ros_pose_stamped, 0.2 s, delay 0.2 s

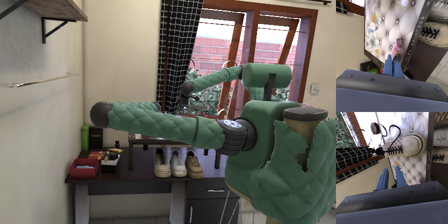R 696 -24 1183, 62 -34 -71, -62 34 -71, 20. L 783 162 1038, 57 -32 -76, -66 37 -65, 3. Base. Camera -511 1065 1457, 76 -62 -19, -62 -78 6
right_pose: {position: {x: 0.6963, y: -0.0236, z: 1.1827}, orientation: {x: -0.468, y: 0.796, z: -0.330, w: 0.195}}
right_gripper: {position: 0.0196}
left_pose: {position: {x: 0.7829, y: 0.1621, z: 1.0378}, orientation: {x: -0.474, y: 0.809, z: -0.300, w: 0.174}}
left_gripper: {position: 0.0027}
base: {forward: 0.0000, left: 0.0000, turn_left: 0.000}

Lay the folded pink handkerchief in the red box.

right_pose: {position: {x: 0.6968, y: -0.0226, z: 1.1824}, orientation: {x: -0.468, y: 0.796, z: -0.331, w: 0.194}}
left_pose: {position: {x: 0.8386, y: 0.2254, z: 1.0684}, orientation: {x: -0.481, y: 0.822, z: -0.264, w: 0.152}}
left_gripper: {position: 0.0000}
